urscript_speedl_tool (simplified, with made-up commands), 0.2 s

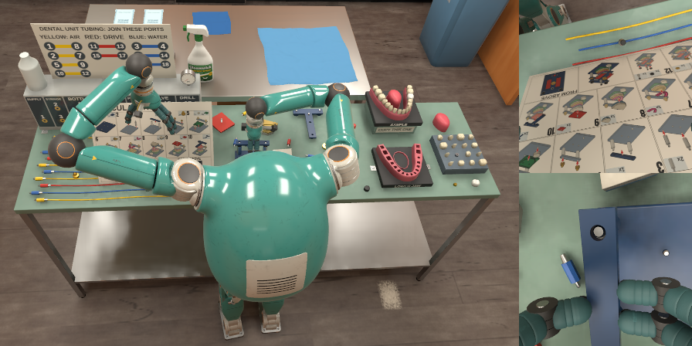R 51 1310 1098, 0 99 16, 4 16 -99, 16, tips 0 -18 129, 12 16 130, -12 16 130. L -285 1081 972, 0 100 -1, -98 0 18, 126, tips 0 75 145, 12 -74 147, -12 -74 147. Base. Camera 1387, 5 81 59, 100 -6 0

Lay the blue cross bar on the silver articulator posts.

right: speedl(in_tool([0.000, 0.007, 0.043, 0.00, 0.00, 0.00]), a=5)
right: rq_move(252)
right: set_thumb([0.000, 0.000, 0.000])
right: set_index([0.000, 0.000, 0.000])
right: set_middle([0.000, 0.000, 0.000])
left: speedl(in_tool([0.000, 0.000, 0.000, 0.00, 0.00, 0.00]), a=5)
left: rq_move(0)
left: set_thumb([0.000, 0.000, 0.000])
left: set_index([0.000, 0.000, 0.000])
left: set_middle([0.000, 0.000, 0.000])
set_base([0.000, 0.000, 0.00])
